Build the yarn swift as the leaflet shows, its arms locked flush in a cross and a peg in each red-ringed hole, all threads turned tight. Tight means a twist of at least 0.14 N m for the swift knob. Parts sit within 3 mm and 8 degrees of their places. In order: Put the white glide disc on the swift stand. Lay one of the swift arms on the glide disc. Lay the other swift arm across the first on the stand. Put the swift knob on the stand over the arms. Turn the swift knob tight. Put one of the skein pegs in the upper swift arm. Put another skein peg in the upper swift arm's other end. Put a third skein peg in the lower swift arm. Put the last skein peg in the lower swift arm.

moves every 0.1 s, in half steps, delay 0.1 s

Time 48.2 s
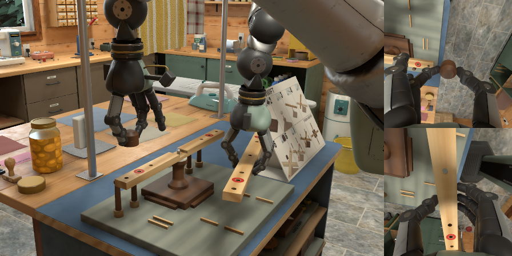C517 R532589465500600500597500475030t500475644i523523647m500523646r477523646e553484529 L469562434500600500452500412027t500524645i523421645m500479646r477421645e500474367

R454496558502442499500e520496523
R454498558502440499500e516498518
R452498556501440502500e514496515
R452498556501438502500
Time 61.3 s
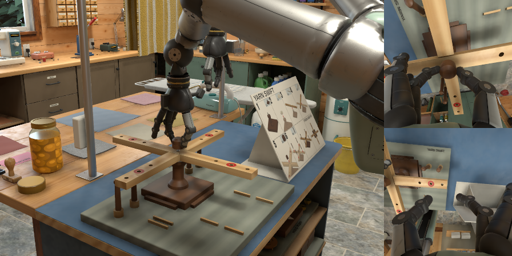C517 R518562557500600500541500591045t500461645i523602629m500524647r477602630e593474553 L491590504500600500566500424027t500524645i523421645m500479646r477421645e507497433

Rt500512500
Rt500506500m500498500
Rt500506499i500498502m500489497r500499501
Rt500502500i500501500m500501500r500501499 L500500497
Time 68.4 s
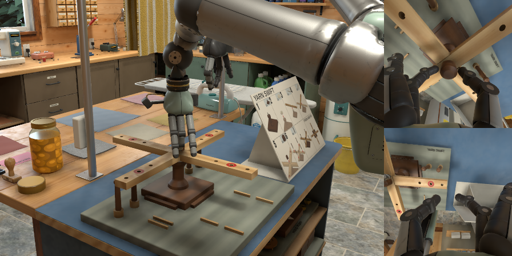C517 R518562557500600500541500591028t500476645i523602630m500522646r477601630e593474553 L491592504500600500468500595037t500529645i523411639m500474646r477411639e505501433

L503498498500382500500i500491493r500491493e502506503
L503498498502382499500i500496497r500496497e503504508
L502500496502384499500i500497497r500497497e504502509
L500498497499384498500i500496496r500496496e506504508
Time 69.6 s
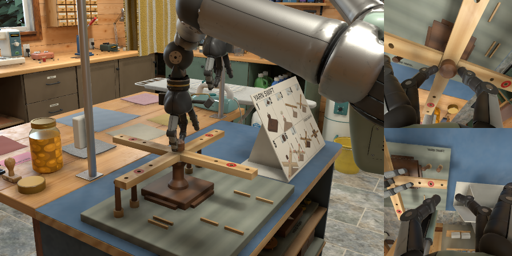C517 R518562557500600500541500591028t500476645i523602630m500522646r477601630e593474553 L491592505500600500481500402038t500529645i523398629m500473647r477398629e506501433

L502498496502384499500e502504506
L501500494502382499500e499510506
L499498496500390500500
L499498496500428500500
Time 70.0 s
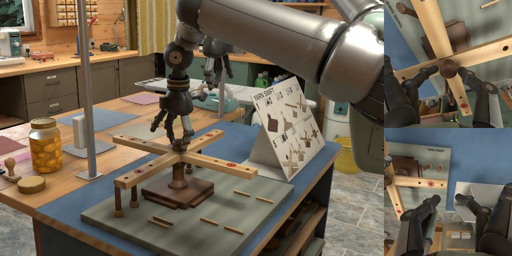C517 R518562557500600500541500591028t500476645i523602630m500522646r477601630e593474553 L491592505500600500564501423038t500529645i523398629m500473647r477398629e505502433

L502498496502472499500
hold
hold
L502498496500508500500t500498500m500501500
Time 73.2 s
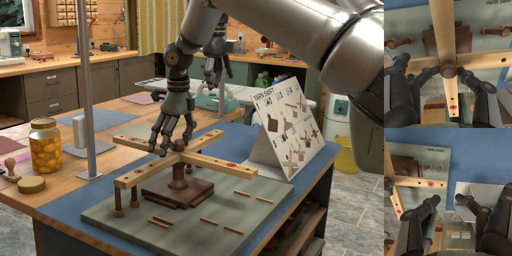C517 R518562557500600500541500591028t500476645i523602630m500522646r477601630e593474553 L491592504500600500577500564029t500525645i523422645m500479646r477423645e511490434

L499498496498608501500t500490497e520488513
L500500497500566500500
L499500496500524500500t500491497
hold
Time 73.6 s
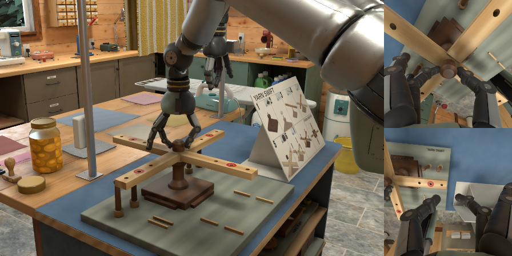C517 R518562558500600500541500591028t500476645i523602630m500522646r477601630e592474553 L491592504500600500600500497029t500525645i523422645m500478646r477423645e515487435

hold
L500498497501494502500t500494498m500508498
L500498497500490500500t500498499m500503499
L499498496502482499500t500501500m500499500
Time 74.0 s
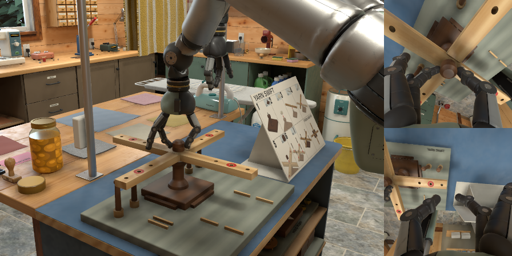C517 R518562557500600500541500591028t500476645i523602630m500522646r477601630e592474553 L491592504499600500600501498029t500525645i523422645m500478646r477423645e515487435

L501500494502470499500
L500498497500436500500m500499500e482530499
L502498499500404500500t500501500m500498500
L502498499500388500500t500502500i500497499m500497500r500497499
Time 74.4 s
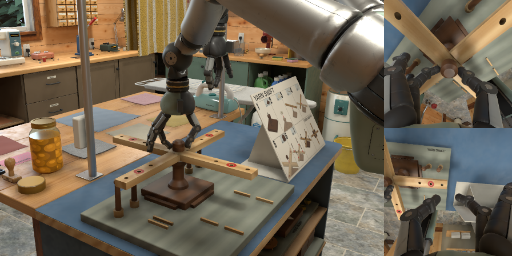C517 R518562557500600500541500591028t500476645i523602630m500522646r477601630e592474553 L490592504500600500597500525032t500527645i523422645m500477646r477423645e512490434

L502498496500386500500
L504498495500386500500
L502498496500386500500i500492496m500499500r500491496
L503498498500386500500i500488493m500499500r500488493
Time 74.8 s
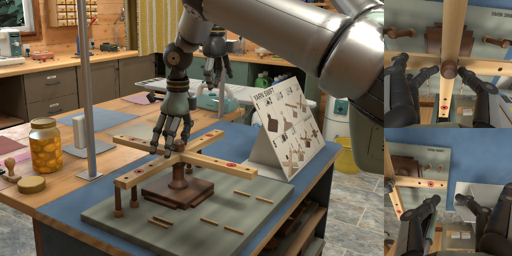C517 R518562558500600500541500591028t500476645i523602630m500522646r477601630e593474553 L490592504500600501545500589036t500529645i523420644m500475646r477420644e507496433

L503500498499386498500i500486492r500485491e495528506
L503500498499384498500i500487491r500487491e501512504
L503498498500384500500i500489492r500489492e502506506
L503498498500386500500i500495495m500499501r500493494e504502505
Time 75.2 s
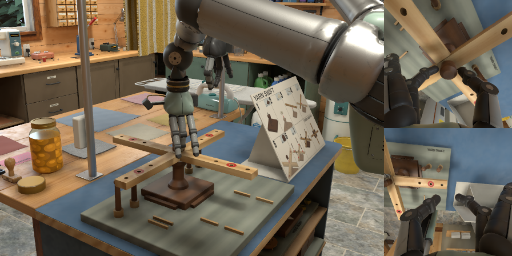C517 R518562557500600500541500591028t500476645i523602630m500522646r477601630e593474553 L491592504500600500452500588037t500529645i523404635m500474646r477404635e505501433

L502498496500388500500i500494494r500495496e505502506
L502498496500388500500i500496496m500499500e505502506
L502498499502386499500i500498498e505500506
L502498499502386499500e504504509
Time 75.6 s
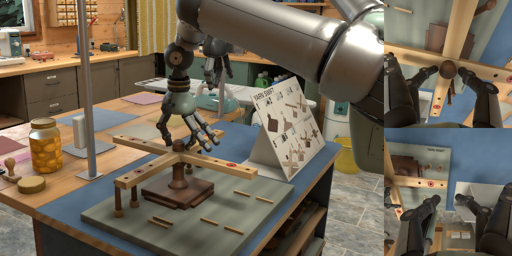C517 R518562557500600500541500591028t500476645i523602630m500522646r477601630e593474553 L491592504499600500405499532038t500529645i523402633m500473647r477398629e505501433

L500498497499384498500e505504506
L502498496499384498500e504504505
L502498496500384500500e504502505
L500498497500386500500e502506503
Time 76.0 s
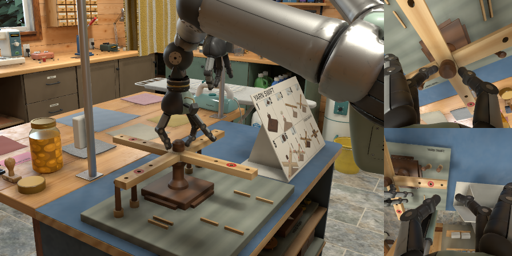C517 R518562557500600500541500591028t500476645i523602630m500522646r477601630e593474553 L491592504500600500414500449038t500529645i523404635m500473646r477398629e506501433

L500498497500386500500e504504505
L500498497502384499500e501504504
L502498496502386499500e501504504
L502500496500386500500e502508506
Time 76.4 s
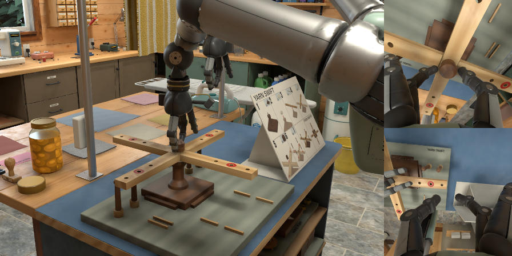C517 R518562557500600500541500591028t500476645i523602630m500522646r477601630e593474553 L491592505500600500483500402038t500529645i523404635m500473646r477398629e506501433

L502500496500384500500e505502506
L502498496502384499500
L501498494502394499500
L499498496500432497500e499514506
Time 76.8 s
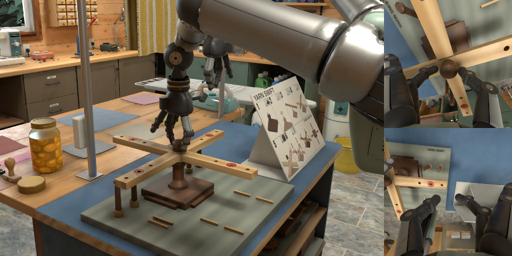C517 R518562558500600500541500591028t500476645i523602630m500522646r477601630e593474553 L491592505499600501570501429038t500529645i523404635m500473646r477398629e504503433

hold
L502498496500496500500
L505498496
hold
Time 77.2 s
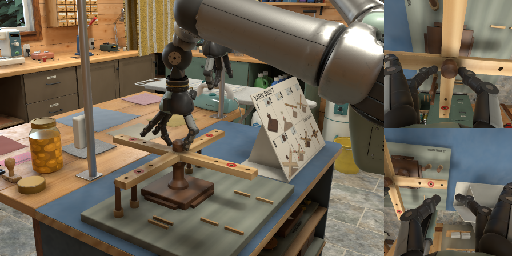C517 R518562557500600500541500591028t500476645i523602630m500522646r477601630e593474553 L490592504500600500583500445038t500529645i523404635m500473646r477398629e505503433

L500498497501502502500t500498500i500493494m500501500
L500498497501506502500t500495500m500504500
L502498496500514500500
L502498496500524500500t500498500m500504500
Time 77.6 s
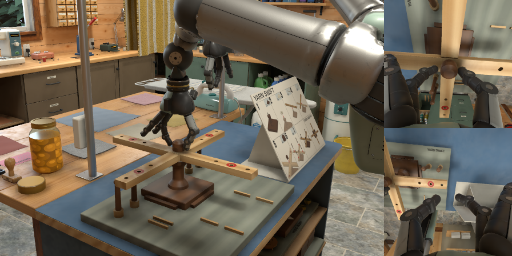C517 R518562557500600500541500591028t500476645i523602630m500522646r477601630e593474553 L490592505500600501582501443036t500528645i523401633m500474646r477398629e505503433

L500498497500538500500t500498499i500498498
L500498497500568500500t500493498i500501500m500509498r500502502
L502500496501598502500t500488496i500504503m500515495r500506505
L502500496501610502500i500506505m500515494r500507506
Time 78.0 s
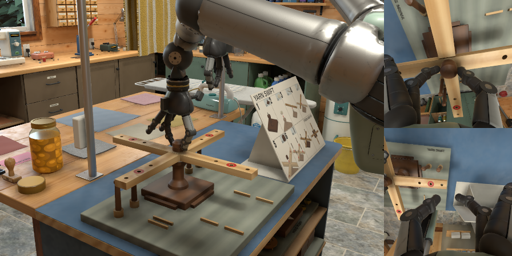C517 R518562557500600500541500591028t500476645i523602630m500522646r477601630e593474553 L491592505500600500560500420031t500526645i523400632m500478646r477398630e506501433

L502498496498614501500t500487497i500506504m500515495r500507506e520472507
L502498496498614501500t500489497i500504503r500506505
L504498495500614500500i500503502r500507505
L504500495500612500500i500505503m500514496
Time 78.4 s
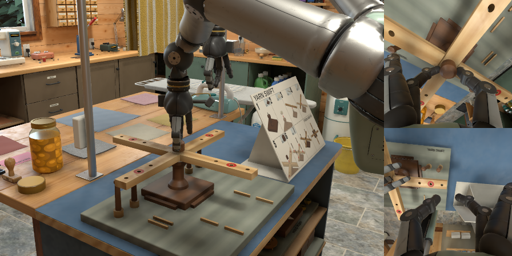C517 R518562557500600500541500591028t500476645i523602630m500522646r477601630e593474553 L491592505500600500480500402028t500524645i523409638m500478646r477405636e509495434

L502500493500614500500t500491497i500503502m500513496e512488506
L502498493501614502500i500503502e505496504
L502500493500614500500t500492498i500504502m500512496e501502502
L502500493500614500500i500503501r500498499e501504504
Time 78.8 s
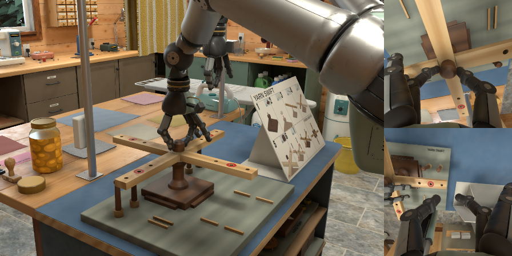C517 R518562558500600500541500591028t500476645i523602630m500522646r477601630e593474553 L491592505500600500414500450028t500524644i523412640m500478646r477413641e511491434

L502500493500614500500i500502501e501504504
L501500494501614502500i500503502e501506504
L501500494501614502500i500505502e501506504
L500498493500614500500i500503502e501506504
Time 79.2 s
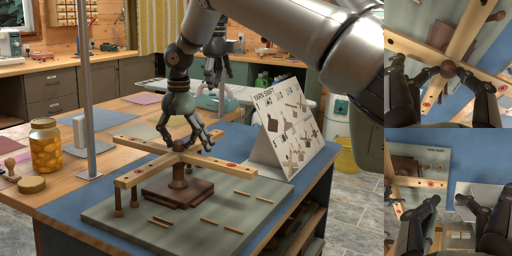C517 R518562558500600500541500591028t500476645i523602630m500522646r477601630e593474553 L491592505500600500405500532028t500524645i523415642m500478646r477412641e511491434

L500500493500612500500e502504506
L500500493501612502500i500502501m500511497e504500505
L500500493501614502500i500500499e502504506
L500500493500614500500e502508506
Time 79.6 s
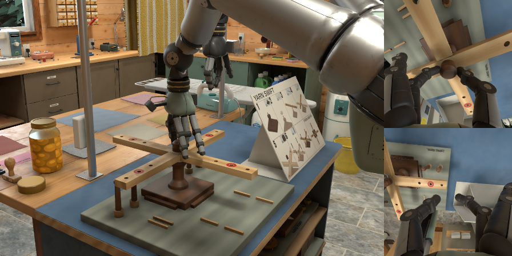C517 R518562558500600500541500591028t500476645i523602630m500522646r477601630e593474553 L491592504500600501462499592028t500525645i523418644m500479646r477411640e511490434

L499500496500612500500i500501500e502508506
L499500496501614502500i500503501m500510497e502506506
L499500496501616502500e499508506
L499500496501614502500e499508506
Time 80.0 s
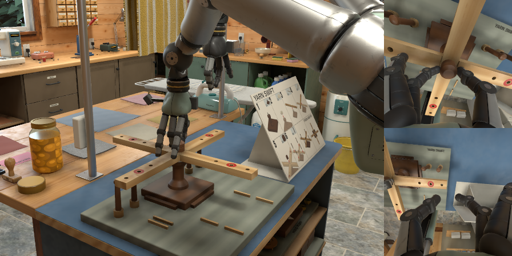C517 R518562557500600500541500591028t500476645i523602630m500522646r477601630e593474553 L491592504500600500544500590028t500525645i523420644m500479646r477411640e511490434

L499500496501614502500
L499500496500612500500e517488509
L501500494500606500500
L501500494500566500500
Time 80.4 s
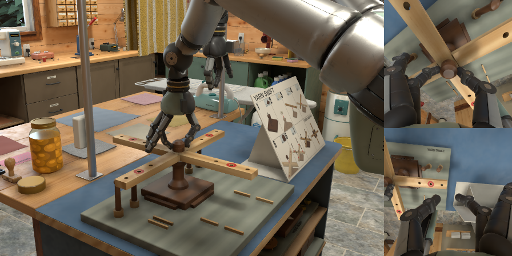C517 R518562557500600500541500591028t500476645i523602630m500522646r477601630e593474553 L491592504500600500597500525028t500525645i523422645m500479646r477411640e513489434

L501500494500526500500
hold
hold
L502498496500500500500
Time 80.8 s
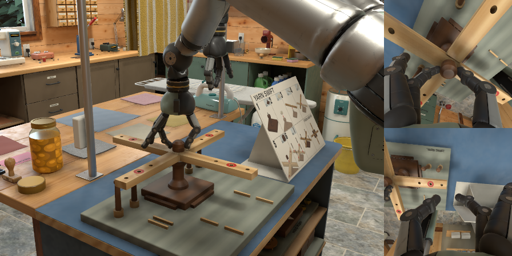C517 R518562558500600500541500591028t500476645i523602630m500522646r477601630e592474553 L491592505500600500600500495028t500525645i523422645m500479646r477411640e515487435

hold
hold
hold
L502498496500500500500
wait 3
Lt500492498m500509498
L501500494500494500500t500496499m500505499
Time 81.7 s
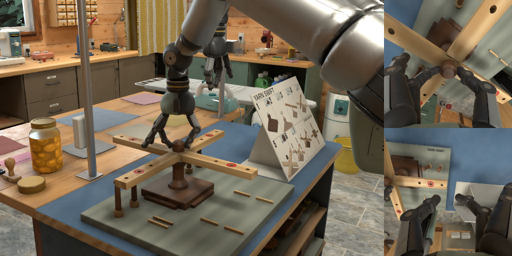C517 R518562557500600500541500591028t500476645i523602630m500522646r477601630e593474553 L491592505500600500600500494028t500525645i523422645m500479646r477411640e515487435

L501500494501488502500t500501500m500501500
L501500494501480502500m500499500
L501500494500468500500t500501500
L500500497502438499500t500501500m500499500e479530499
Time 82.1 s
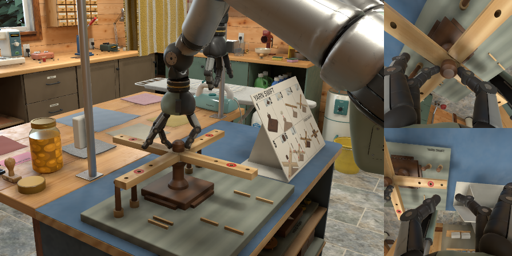C517 R518562557500600500541500591028t500476645i523602630m500522646r477601630e593474553 L491592504499600500600500506031t500526645i523422645m500477646r477411640e514487435

L502498499500404500500t500502500m500499500
L500498497500388500500t500502500m500498500
L500498497500386500500t500502500
L502498496500386500500
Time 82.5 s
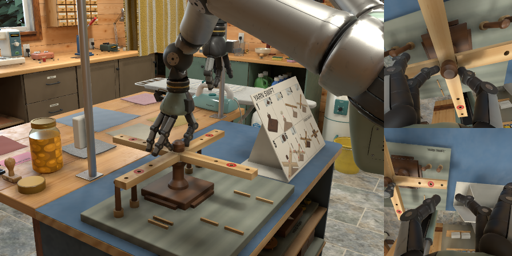C517 R518562557500600500541500591028t500476645i523602630m500522646r477601630e593474553 L490592504500600500572500569035t500528645i523422645m500476646r477411640e510493433

L502498496500386500500
L503498498500386500500i500490495m500499500r500494496
L503498498500386500500i500486492r500493495
L503498498500384500500i500482490m500498500e498516504
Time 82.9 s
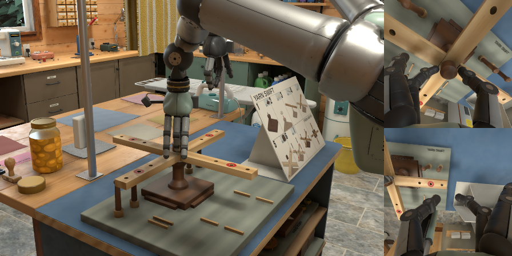C517 R518562557500600500541500591028t500476645i523602630m500522646r477601630e593474553 L491592504500600500495500600037t500529645i523418643m500475646r477409639e506499433

L503498498502386499500i500484490r500494495e502504506
L503498498502386499500i500489492r500495496e503504508
L502498496499386498500i500494495e505504506
L502498496499386498500i500496496e506502508
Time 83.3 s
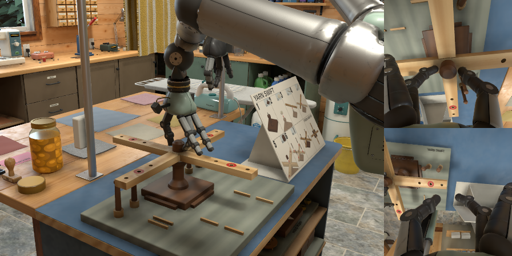C517 R518562557500600500541500591028t500476645i523602630m500522646r477601630e593474553 L491592504500600501421499561038t500529645i523401632m500473646r477404635e505501432

L500498497500384500500r500496496e505502506
L502500499500384500500r500496496e504504505
L502498499500386500500i500496496e505504506
L502498496502384499500i500496496e503502508
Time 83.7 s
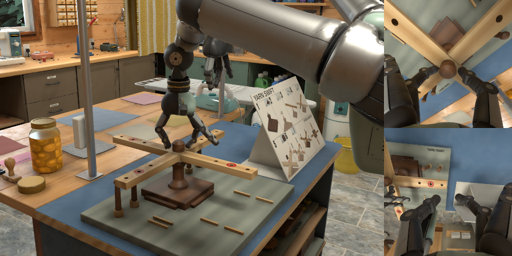C517 R518562557500600500541500591028t500476645i523602630m500522646r477601630e593474553 L491592505500600500402500480038t500529645i523401632m500473646r477402633e506501433

L502498496502384499500e501506504
L500498497502384499500e502506506
L500498497499384498500e506502508
L500498497499384498500e505502506
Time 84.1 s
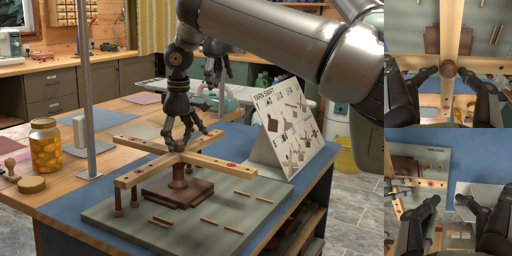C517 R518562557500600500541500591028t500476645i523602630m500522646r477601630e593474553 L491592505500600500451500413038t500529645i523400632m500473646r477402633e505501433

L500498497500386500500e502504503
L502500496500386500500e501506502
L501498494500384500500e502502503
L501498494502386499500e498510504
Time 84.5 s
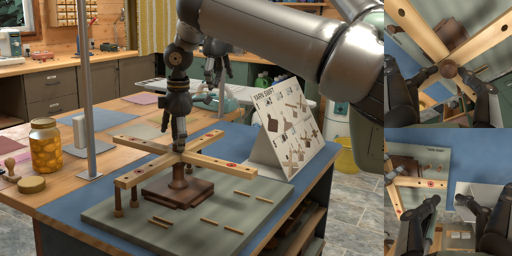C517 R518562557500600500541500591028t500476645i523602630m500522646r477601630e593474553 L491592505500600500535500406038t500529645i523400632m500473646r477402633e506501433

L502498496502394499500
L502500496500432500500
L499498496500474500500
hold
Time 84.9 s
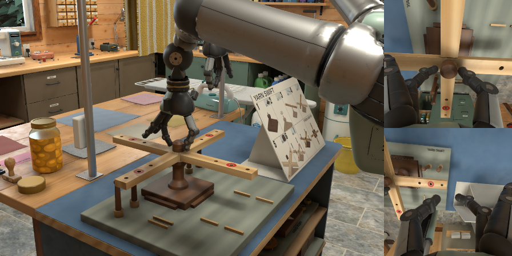C517 R518562557500600500541500591028t500476645i523602630m500522646r477601630e593474553 L490592504500600500583500444038t500529645i523400632m500473646r477402633e505504433

L502498496
hold
hold
L502498496500506500500t500496500i500497497m500503500
L502498496500514500500t500495500m500504500
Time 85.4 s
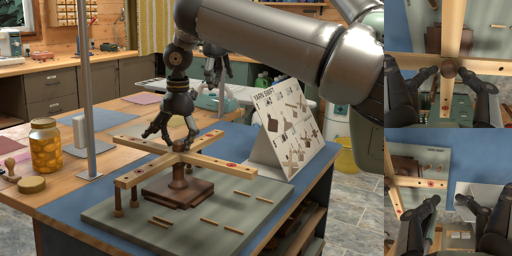C517 R518562557500600500541500591028t500476645i523602630m500522646r477601630e593474553 L490592504500600500582500443038t500529645i523401632m500473646r477402633e504504433

L503498498500524500500t500495500m500504500
L502498496500538500500t500498499
L500498497501568502500t500493497i500498499m500509497r500498498e510484507
L500500497501598502500t500489496i500502502m500515495r500501501
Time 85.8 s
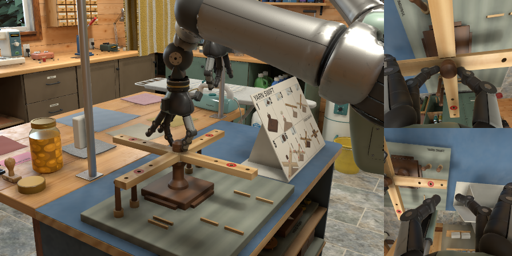C517 R518562557500600500541500591028t500476645i523602630m500522646r477601630e593474553 L491592504500600500567500425032t500526645i523401632m500477646r477402633e505503433

L502498496500610500500i500505504r500504503e519472508
L502498496500612500500t500487497i500507505m500516495r500505504
L502498496501612502500i500507505m500517494r500506504
L504498495501614502500i500507505r500506504
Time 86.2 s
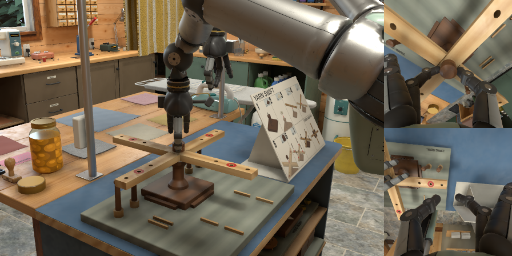C517 R518562558500600500541500591028t500476645i523602630m500522646r477601630e593474553 L491592505500600500491500400028t500524644i523406636m500478646r477406637e508497434

L504498495500614500500i500507504m500516495
L502498496500614500500t500490497i500507504m500515495r500505503e512490509
L504500495500612500500m500514496r500505503e505500506
L502500493500612500500t500492497i500505503m500513496r500505503e501506504
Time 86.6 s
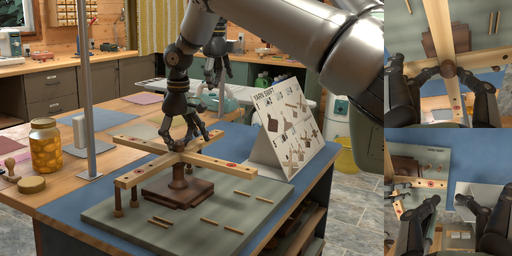C517 R518562558500600500541500591028t500476645i523602630m500522646r477601630e593474553 L491592505500600500419500441028t500524645i523414641m500478646r477412641e511492434

L502498493501614502500i500505503m500512496r500504502e501504504
L502500493501614502500t500493498m500512497e502502503
L502500493501612502500i500502501r500502501e502504506
L502498493498614501500t500492498r500503501e502506506
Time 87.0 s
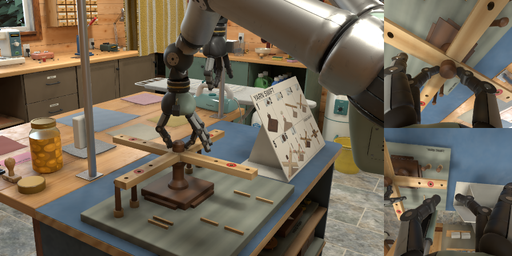C517 R518562558500600500541500591028t500476645i523602630m500522646r477601630e593474553 L491592505500600501405500533028t500524645i523419644m500478646r477417643e511491434

L500500493498612501500m500512496e502508506
L500500493500612500500e501506504
L500500493501614502500i500501500m500510497r500503501e500504503
L498500494501612502500t500492498e501504504
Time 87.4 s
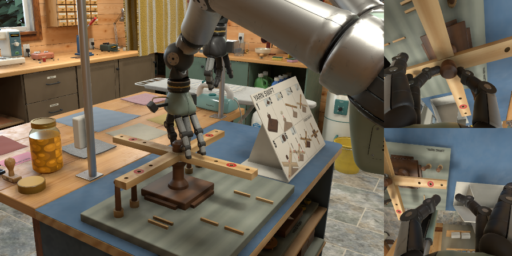C517 R518562558500600500541500591028t500476645i523602630m500522646r477601630e593474553 L491592504500600500453500588028t500525645i523419644m500479646r477420644e511492434

L498498494500610500500i500501500m500509498e504504505
L498500494500612500500i500502501m500508498e504504505
L499500496501614502500t500492498e502504506
L499500496501614502500t500493498e501506504
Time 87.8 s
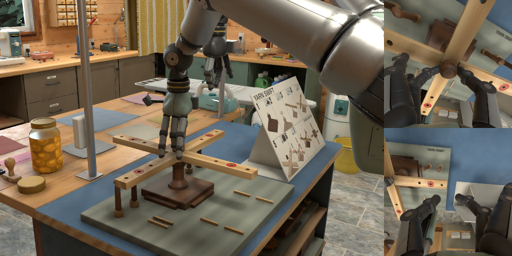C517 R518562558500600500541500591028t500476645i523602630m500522646r477601630e593474553 L491592504500600500534500594029t500525645i523421645m500479646r477422645e511491434

L499500496501614502500e500508507
L499500496500614500500m500507498
L499500496500614500500
L499500496501604502500
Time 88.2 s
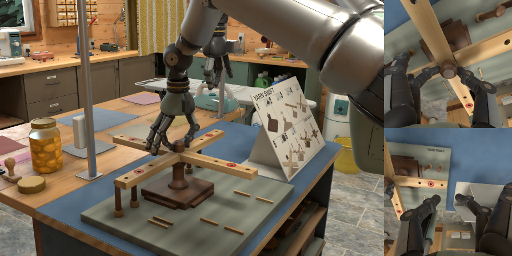C517 R518562557500600500541500591028t500476645i523602630m500522646r477601630e593474553 L491592504500600500593500536029t500525645i523422645m500479646r477422645e512490434

L499500496501564502500
L499500496500524500500
hold
hold
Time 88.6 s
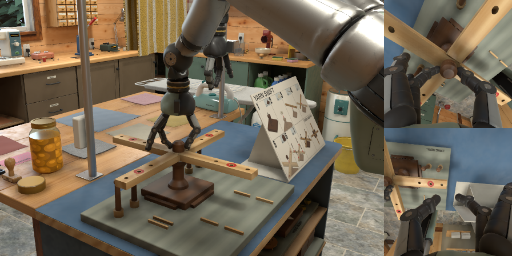C517 R518562557500600500541500591028t500476645i523602630m500522646r477601630e592474553 L490592504500600500600500496029t500525645i523422645m500479646r477422645e515487435

L501500494500494500500t500494498m500506498
L501500494500488500500t500498500m500502500
L500500497500482500500t500501500m500499500
L500500497500468500500
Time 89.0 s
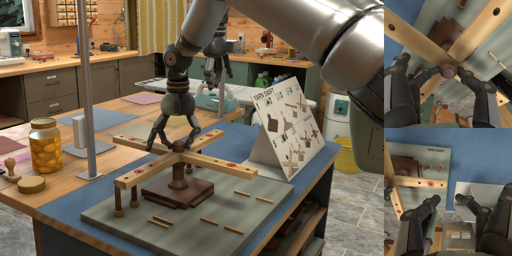C517 R518562558500600500541500591028t500476645i523602630m500522646r477601630e592474553 L491593504500600500600500501030t500525645i523422645m500478646r477422645e515487435

L500498497501434502500t500501500m500499500e475534497
L500498497500402500500t500501500m500499500
L502498496500386500500t500502500m500498500
L502498496500382500500t500502500
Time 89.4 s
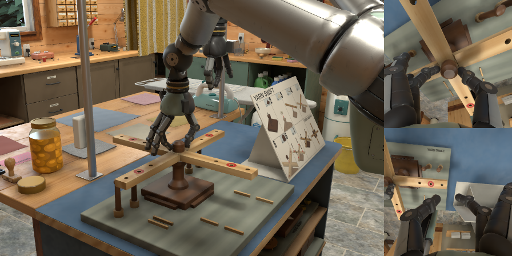C517 R518562557500600500541500591028t500476645i523602630m500522646r477601630e592474553 L490593504500600500584500554033t500528645i523422645m500477646r477422645e510492434

L502498496500384500500
L503498498500386500500m500499500
L503498498500386500500i500493496m500499500r500493497
L503498498502384499500i500486492m500498500r500486493
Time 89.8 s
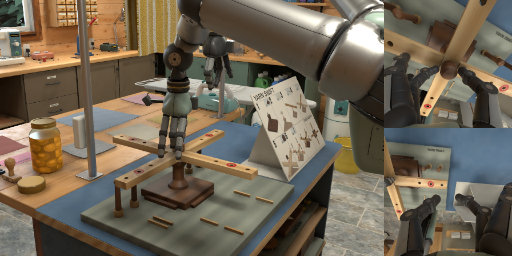C517 R518562557500600500541500591028t500476645i523602630m500522646r477601630e593474553 L491593504499600500513500599036t500529645i523422645m500475646r477422645e506499433

L503498498502386499500i500483490r500486492e497514502
L502498496499388498500i500487491r500484489e506504508
L503498498499388498500i500488491e507502510
L503500498500388500500i500491493r500490492e503506508
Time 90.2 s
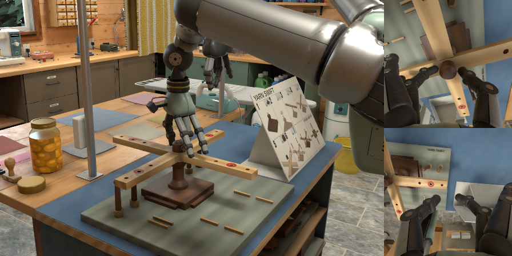C517 R518562557500600500541500591028t500476645i523602630m500522646r477601630e593474553 L491593504500600500434500575038t500529645i523406636m500473646r477405636e505502433

L503498498500388500500i500494496e504502505
L502498496500388500500i500497497e504502505
L500498497500388500500i500499499e505502506
L500498497502390499500r500499499e504500505
